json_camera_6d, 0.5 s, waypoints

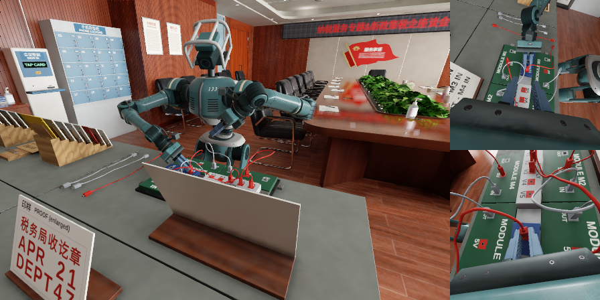R -164 77 960, 70 70 13, -20 37 -91, 15. L -35 -70 801, -64 51 57, 46 -35 82, 30. Base. Camera 512, -1 -92 -38
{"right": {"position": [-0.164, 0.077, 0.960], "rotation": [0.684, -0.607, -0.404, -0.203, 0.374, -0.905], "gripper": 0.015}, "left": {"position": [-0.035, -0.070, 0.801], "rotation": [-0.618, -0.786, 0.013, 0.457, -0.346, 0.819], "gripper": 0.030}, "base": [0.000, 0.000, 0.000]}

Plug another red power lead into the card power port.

{"right": {"position": [-0.164, 0.093, 0.966], "rotation": [0.693, -0.596, -0.405, -0.204, 0.376, -0.904], "gripper": 0.000}, "left": {"position": [-0.035, -0.069, 0.799], "rotation": [-0.618, -0.786, 0.012, 0.457, -0.347, 0.819], "gripper": 0.030}, "base": [0.000, 0.000, 0.000]}
